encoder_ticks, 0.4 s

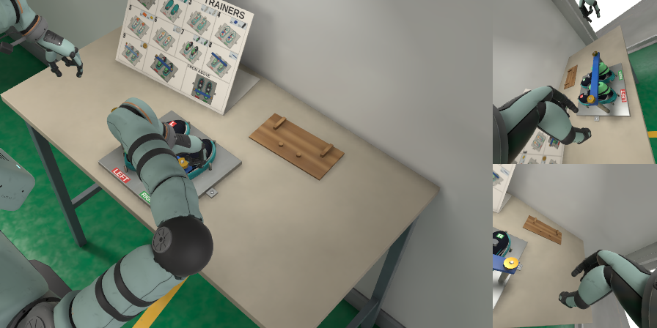R joints 145 62 -99 110 130 -110 136, 498 -127 261, 0 0 -100, 88 -48 0, 21, tips 13 16 104, 13 63 105, 5 36 62. L joints 75 85 -21 100 142 -107 27, 497 297 262, 0 1 -100, -67 74 1, 21, tips 13 -16 104, 13 -62 105, 5 -37 62. Torso joints 164. Base. Camera 19 -735 1195, 47 44 -77, 69 -73 1
3701,2749,923,3299,3531,798,3597,21,13,16,104,13,63,105,5,36,62,2903,3013,1810,3184,3669,829,2356,21,13,-16,104,13,-62,105,5,-37,62,164,0,0,2048

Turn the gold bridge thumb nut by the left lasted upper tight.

done
